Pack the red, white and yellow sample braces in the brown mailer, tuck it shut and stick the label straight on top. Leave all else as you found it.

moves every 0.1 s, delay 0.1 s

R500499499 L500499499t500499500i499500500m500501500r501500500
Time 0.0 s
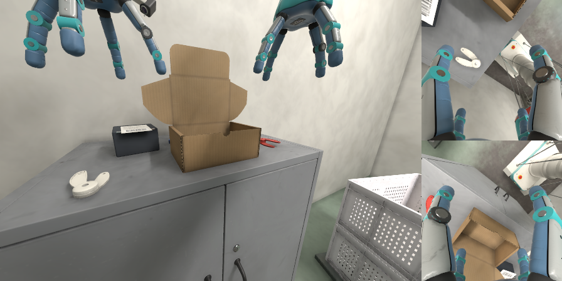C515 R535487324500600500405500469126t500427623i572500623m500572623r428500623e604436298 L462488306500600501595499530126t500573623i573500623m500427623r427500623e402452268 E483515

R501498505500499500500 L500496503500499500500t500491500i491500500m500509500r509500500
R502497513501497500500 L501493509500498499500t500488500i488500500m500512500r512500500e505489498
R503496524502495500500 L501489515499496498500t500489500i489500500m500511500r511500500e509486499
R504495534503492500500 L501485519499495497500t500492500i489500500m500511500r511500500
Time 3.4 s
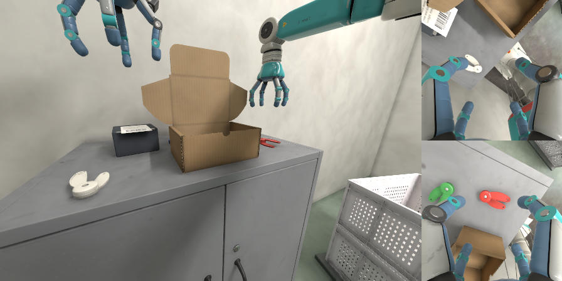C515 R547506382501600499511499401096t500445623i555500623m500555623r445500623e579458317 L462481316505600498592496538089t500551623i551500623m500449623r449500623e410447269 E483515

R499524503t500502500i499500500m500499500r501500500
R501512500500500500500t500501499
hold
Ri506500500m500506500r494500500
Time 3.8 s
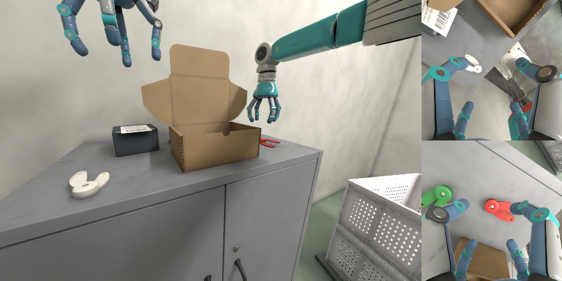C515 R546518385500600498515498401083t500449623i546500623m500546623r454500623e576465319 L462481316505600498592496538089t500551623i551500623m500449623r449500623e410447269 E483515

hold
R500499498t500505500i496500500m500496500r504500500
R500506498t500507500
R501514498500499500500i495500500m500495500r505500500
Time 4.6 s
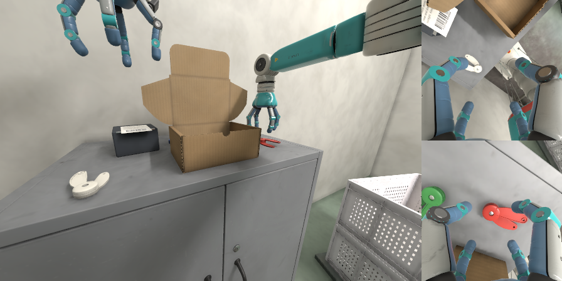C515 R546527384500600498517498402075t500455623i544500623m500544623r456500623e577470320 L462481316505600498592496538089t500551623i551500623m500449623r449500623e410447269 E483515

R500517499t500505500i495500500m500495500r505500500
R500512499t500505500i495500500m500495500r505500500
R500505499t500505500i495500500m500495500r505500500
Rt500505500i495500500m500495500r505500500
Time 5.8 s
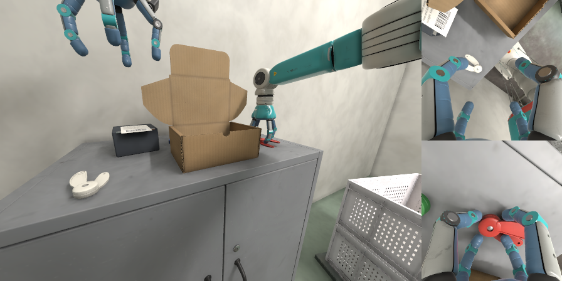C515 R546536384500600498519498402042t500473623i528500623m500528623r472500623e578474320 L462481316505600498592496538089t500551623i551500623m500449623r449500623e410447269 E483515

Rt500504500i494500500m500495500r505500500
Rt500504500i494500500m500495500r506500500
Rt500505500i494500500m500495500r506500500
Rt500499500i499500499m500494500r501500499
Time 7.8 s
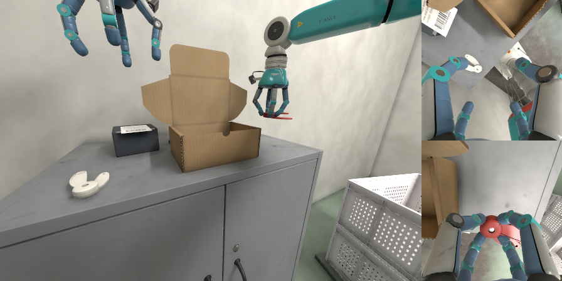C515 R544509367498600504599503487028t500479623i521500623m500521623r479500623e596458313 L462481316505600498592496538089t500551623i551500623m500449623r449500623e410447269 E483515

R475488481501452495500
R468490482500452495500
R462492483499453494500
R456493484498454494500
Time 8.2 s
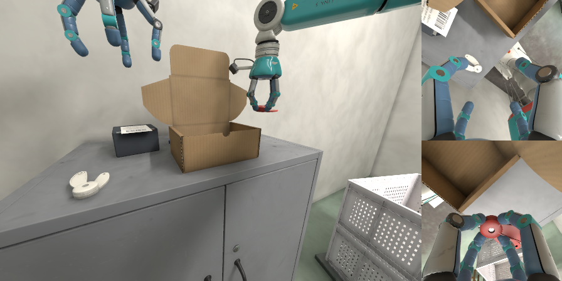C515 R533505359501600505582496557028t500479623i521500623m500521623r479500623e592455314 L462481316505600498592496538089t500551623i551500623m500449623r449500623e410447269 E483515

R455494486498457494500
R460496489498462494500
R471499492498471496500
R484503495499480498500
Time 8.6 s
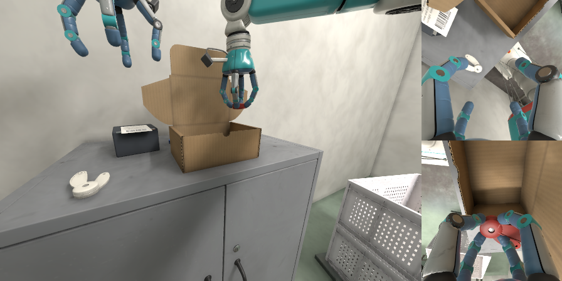C515 R515503353507600505531493595028t500479623i521500623m500521623r479500623e576455317 L462481316505600498592496538089t500551623i551500623m500449623r449500623e410447269 E483515

R493509497499488499500
R498515498500494499500
R500514499
hold
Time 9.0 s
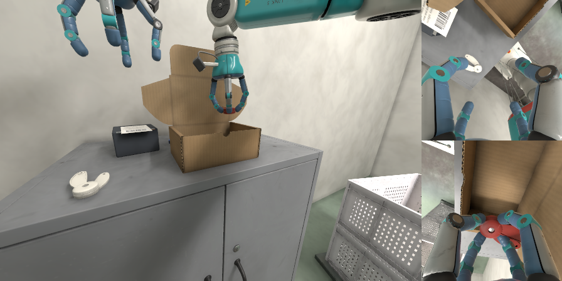C515 R510507352508600505510494599028t500479623i521500623m500521623r479500623e572457318 L462481316505600498592496538089t500551623i551500623m500449623r449500623e410447269 E483515

hold
hold
R500507499
R501516500e501505501
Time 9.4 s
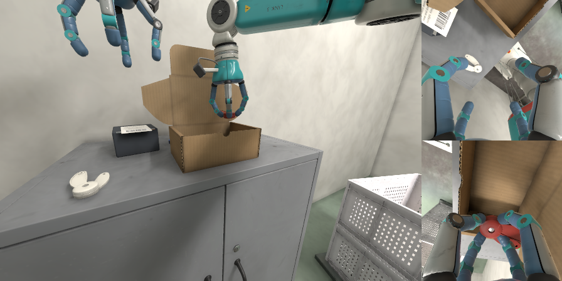C515 R510509352508599506510493599028t500479623i521500623m500521623r479500623e572458318 L462481316505600498592496538089t500551623i551500623m500449623r449500623e410447269 E483515

R501526499500499500500
R501530499
R501534499500498500500
R500532499
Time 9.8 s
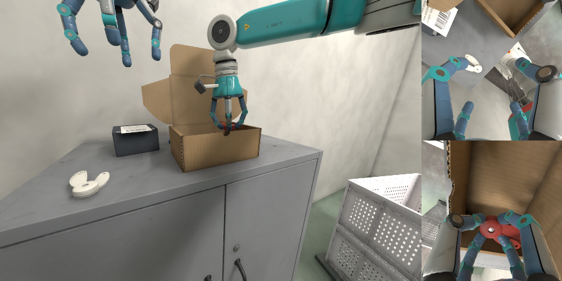C515 R510520352508599506509494599028t500479623i521500623m500521623r479500623e572462319 L462481316505600498592496538089t500551623i551500623m500449623r449500623e410447269 E483515

R500527499
R500519499
R501513499
R501510499
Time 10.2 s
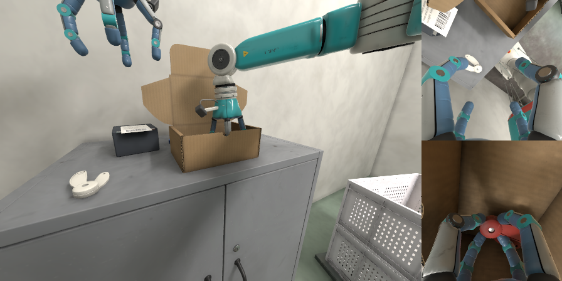C515 R510532352508599506508494599028t500479623i521500623m500521623r479500623e572469320 L462481316505600498592496538089t500551623i551500623m500449623r449500623e410447269 E483515

R500505499500499500500
hold
Rt500510496i485500494
hold
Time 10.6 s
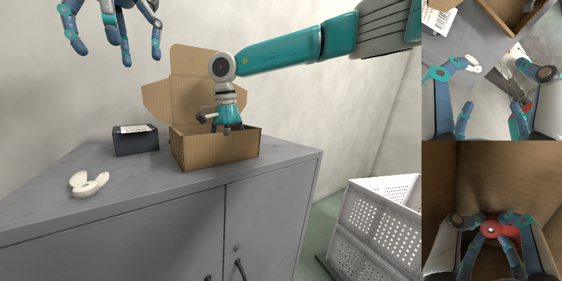C515 R510535352508600506507494600028t500479623i521500623m500521623r479500623e572470320 L462481316505600498592496538089t500551623i551500623m500449623r449500623e410447269 E483515

Rt500507497i489500496m500488495r512500495
Rt500503499i496500499m500496499r504500499
Rt500499500i501500500m500501500r499500500
Rt500498500i502500500m500502500r498500500
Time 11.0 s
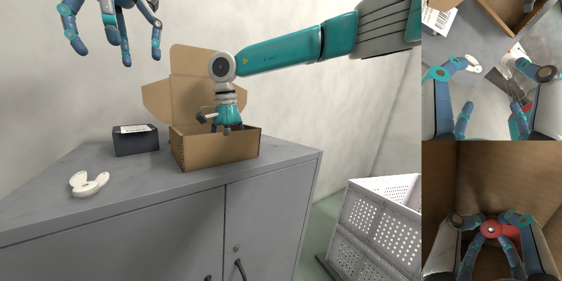C515 R510535352508600506507494600029t500479623i521500624m500521623r479500623e572470320 L462481316505600498592496538089t500551623i551500623m500449623r449500623e410447269 E483515

Rt500497500i503500500m500503500r497500500
Rt500496500i504500500m500504500r496500500
Ri505500499m500505499r495500499
Ri503500499
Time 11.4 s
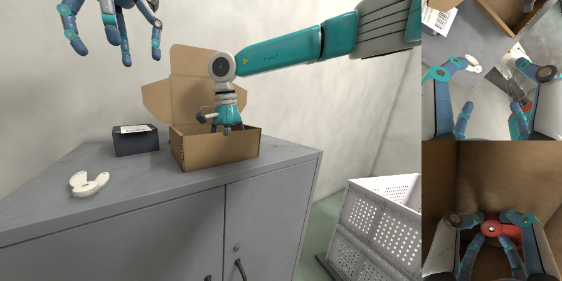C515 R510535352508600506507494600036t500475623i524500624m500525624r475500624e572470320 L462481316505600498592496538089t500551623i551500623m500449623r449500623e410447269 E483515

Rt500499500m500502500r498500500
Rt500499500
R500497499
R500491499
R500483499
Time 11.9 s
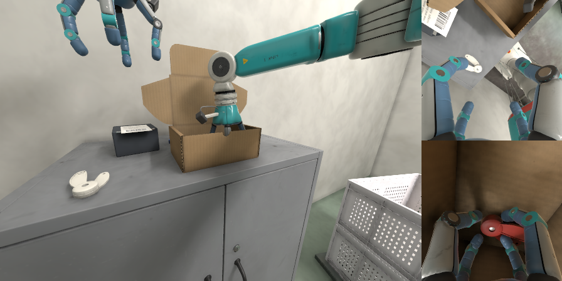C515 R510535352508599506507494600042t500473623i527500623m500528623r472500623e572470320 L462481316505600498592496538089t500551623i551500623m500449623r449500623e410447269 E483515

R498473499
R497466499
R496464499
R496466499
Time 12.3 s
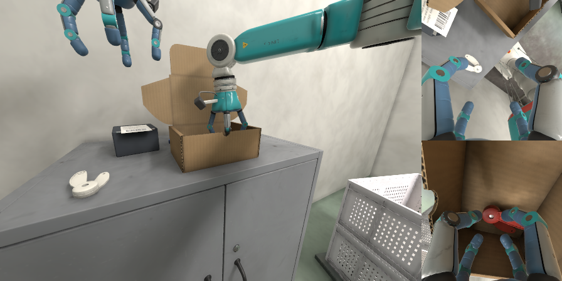C515 R509525352508599506507494600042t500473623i527500623m500528623r472500623e572465320 L462481316505600498592496538089t500551623i551500623m500449623r449500623e410447269 E483515

R496472499
R497481498
R499489499
hold
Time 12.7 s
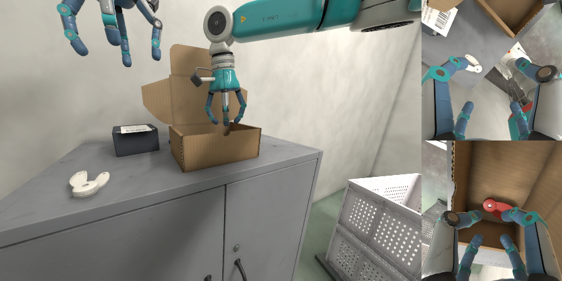C515 R508513351508599506507494600042t500473623i527500623m500528623r472500623e570460319 L462481316505600498592496538089t500551623i551500623m500449623r449500623e410447269 E483515

hold
hold
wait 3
R501499498
hold
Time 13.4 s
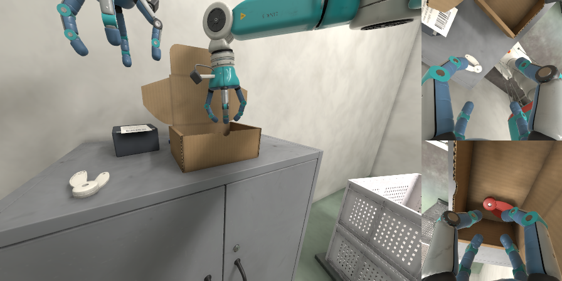C515 R508513352508599506507494600042t500473623i527500623m500528623r472500623e570460319 L462481316505600498592496538089t500551623i551500623m500449623r449500623e410447269 E483515

R500499499
hold
hold
R501496499 L500496499
R501491499e500494500 L501491499e500494500
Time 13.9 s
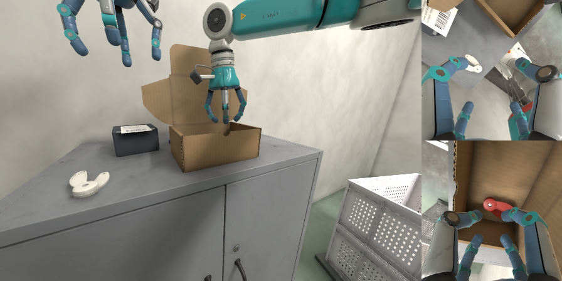C515 R508513351508599506507494600042t500473623i527500623m500528623r472500623e570460319 L462481316505600498592496538089t500551623i551500623m500449623r449500623e410447269 E483515

R500486499e500489500 L501486499e500489500
R500482499e500486499 L501482498e500485499
R501479499e500485499 L500480498e501483499
R500475499e500482499 L500475499e502480499
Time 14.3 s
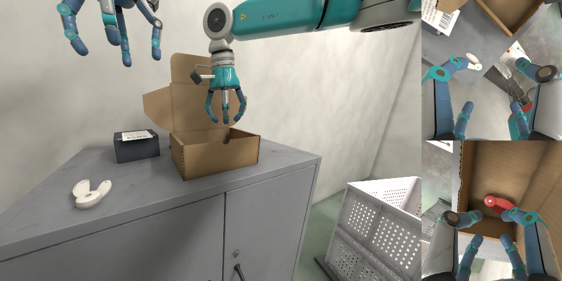C515 R508512351508599506507494600042t500473623i527500623m500528623r472500623e570461319 L462481316505600498592496538089t500551623i551500623m500449623r449500623e410449269 E483515

R500473499e499480499 L501472499e502478499
R500473499e500479499 L501474499e501477499
R500475499e500479499 L500476499e501478499
R500478499e500480499 L500477499e500480499
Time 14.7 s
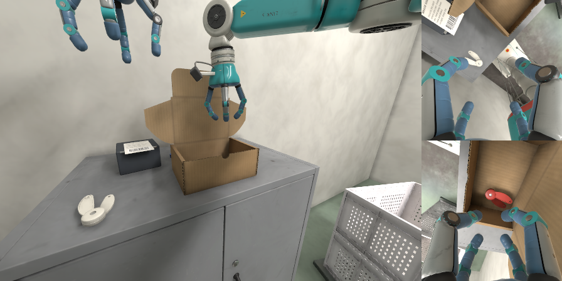C515 R508511352508599506507494600042t500473623i527500623m500528623r472500623e570463318 L462480316505600498592496538089t500551623i551500623m500449623r449500623e411449268 E483515

R500478499e500481499 L500478499e500480499
R500479499e500482500 L500479499e500481499
R501478499e500481500 L501478499e500480500
R501477499e501480500 L501477499e500479500
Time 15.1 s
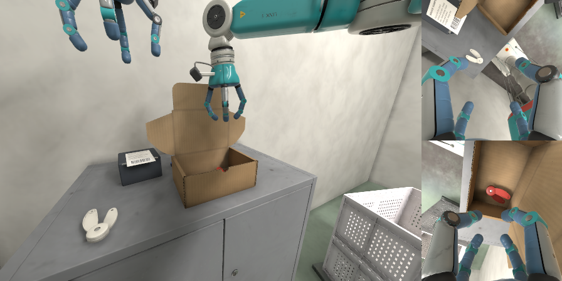C515 R508511352508599506507494600042t500473623i527500623m500528623r472500623e569463318 L462480316505600498592496538089t500551623i551500623m500449623r449500623e411449268 E483515

R500476499e500479500 L500477499e500479500
R500477499e500479500 L500477499e500479500
R500477499e500479500 L500477499e500478500
R500477499e500480500 L500477499e500478500
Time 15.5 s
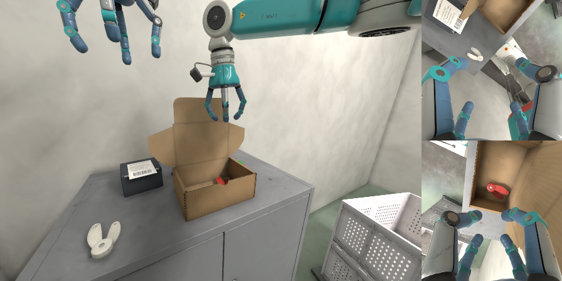C515 R508512352508599506507494600042t500473623i527500623m500528623r472500623e569464318 L462480316505600498592496538089t500551623i551500623m500449623r449500623e411450268 E483515

R500476499e500479500 L500476499e500478500
R500477499e500479500 L500476499e500479500
R500476498e501479500 L501476499e500479500
R501476498e501479500 L501476499e500478500
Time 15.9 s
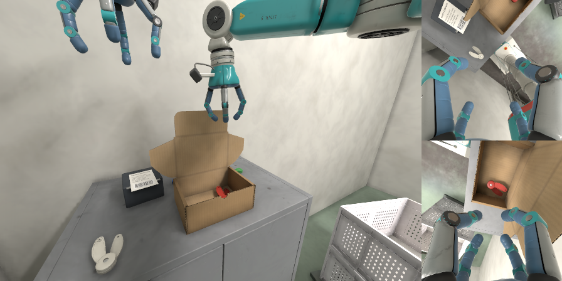C515 R508512352508599506507494600042t500473623i527500623m500528623r472500623e569465318 L462480317505600498592496538089t500551623i551500623m500449623r449500623e411450268 E483515

R501476499e500479500 L501476499e500478500
R501476499e500480500 L500476498e499479500
R500476499e500480500 L500477498e499479500
R500479499e500481500 L500480499e499480500
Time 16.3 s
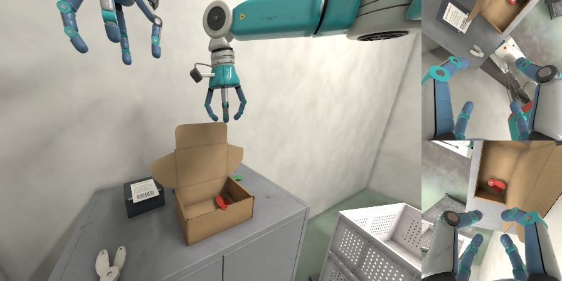C515 R508512352508600506507494600042t500473623i527500623m500528623r472500623e569465318 L462480316505600498592496538089t500551623i551500623m500449623r449500623e412450268 E483515

R500484499e500483501 L501483499e498483501
R500489499e500489501 L501488499e498489500
R500493499 L500493499
hold
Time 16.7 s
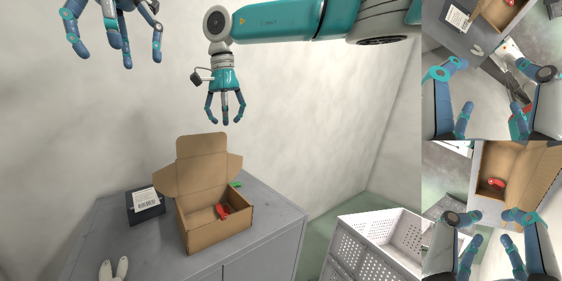C515 R508514352508599506507494600042t500473623i527500623m500528623r472500623e569466318 L462482317505600498592496538089t500551623i551500623m500449623r449500623e411451269 E483515

hold
hold
hold
hold
B500500503
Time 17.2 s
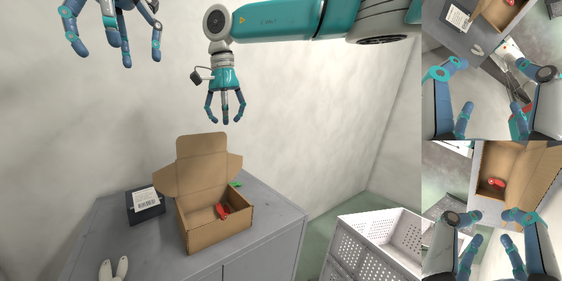C515 R508513352508599506507494600042t500473623i527500623m500528623r472500623e569465318 L462481317505600498592496538089t500551623i551500623m500449623r449500623e411450268 E483515

B501500512
B502500526
R499498498 B502501539
L499499498 B503502549
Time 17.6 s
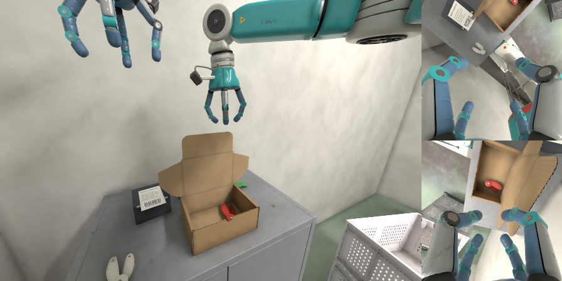C515 R508513352508600506507494600042t500473623i527500623m500528623r472500623e571465317 L462481317505600498592496538089t500551623i551500623m500449623r449500623e412450270 E483515

L499499499 B504504557
R499500501 L499499500 B504506565
B504508569
R499498499 B505511568
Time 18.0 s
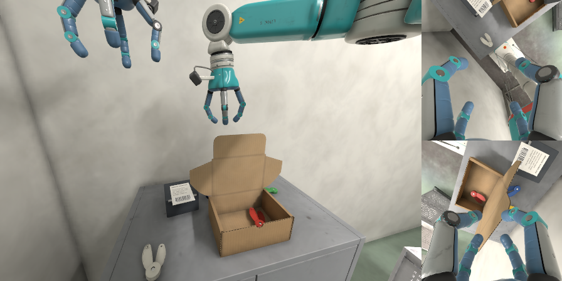C515 R507513352508600506507494600042t500473623i527500623m500528623r472500623e572465316 L462482316505600498592496538089t500551623i551500623m500449623r449500623e412450271 E483515

B505514566
L500499500 B505516562
B505519558
R500499499 B505522553
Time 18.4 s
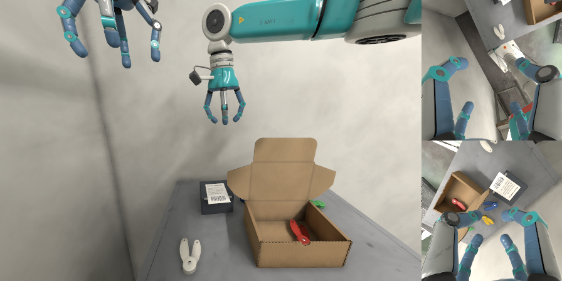C515 R507513352508599506507494600042t500473623i527500623m500528623r472500623e571465316 L462482316505600498592496538089t500551623i551500623m500449623r449500623e412450270 E483515

B505524545
B505526537
B506527525
B505529512
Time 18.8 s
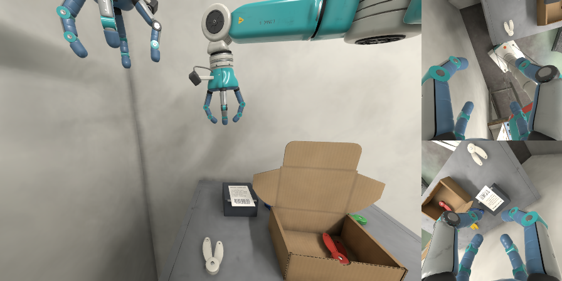C515 R507513352508599506507494600042t500473623i527500623m500528623r472500623e570465318 L462482316505600498592496538089t500551623i551500623m500449623r449500623e411450269 E483515

R501498499 L501498499 B504530505
B503530517
B503530537
B503531554
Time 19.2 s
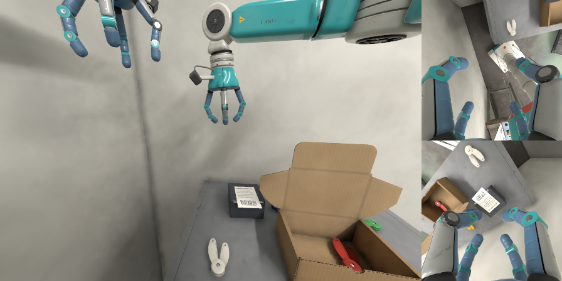C515 R507513352508600506507494600042t500473623i527500623m500528623r472500623e570465317 L462481316505600498592496538089t500551623i551500623m500449623r449500623e411450270 E483515

R496500500 B503532559
R498500501 L497500501 B504534558
L501499499 B504536549
B504539526
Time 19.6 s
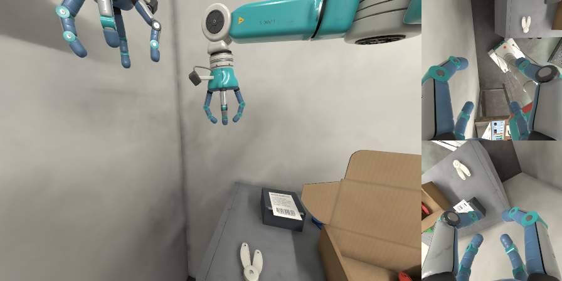C515 R507513352508600506507494600042t500473623i527500623m500528623r472500623e571466316 L461481316505600498592496538089t500551623i551500623m500449623r449500623e412450270 E483515

R503498499 L503499499500500500500 B503541512
hold
R502498498
hold
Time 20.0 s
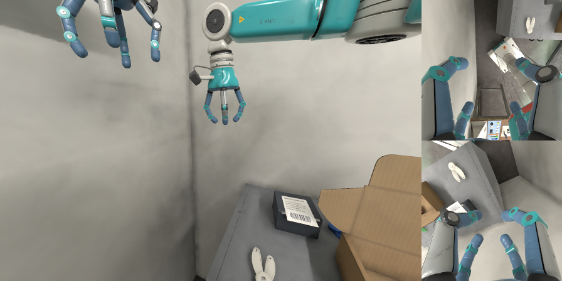C515 R507513351508599506507494600042t500473623i527500623m500528623r472500623e569465318 L462482316505600498592496538089t500551623i551500623m500449623r449500623e411450268 E483515

L501498498
hold
hold
hold
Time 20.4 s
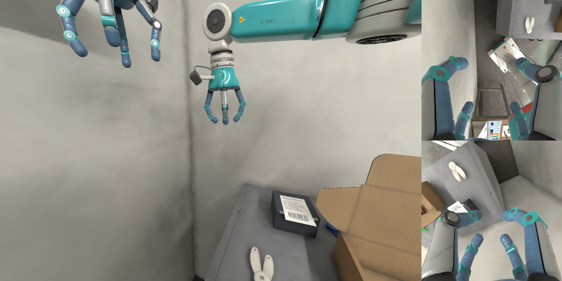C515 R507513352508599506507494600042t500473623i527500623m500528623r472500623e569465318 L462481316505600498592496538089t500551623i551500623m500449623r449500623e411450268 E483515

hold
L500499500
hold
B500500500 E496500
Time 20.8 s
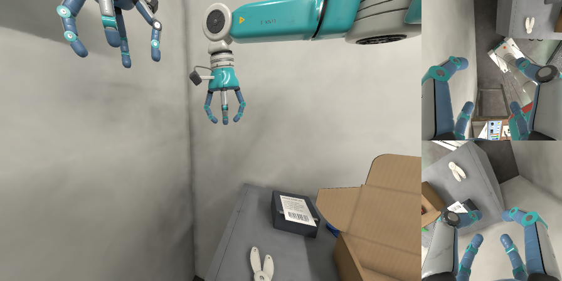C515 R507513352508599506507494600042t500473623i527500623m500528623r472500623e569465318 L462481316505600498592496538089t500551623i551500623m500449623r449500623e411450268 E483515

E477502
E449504
E425506
E419507
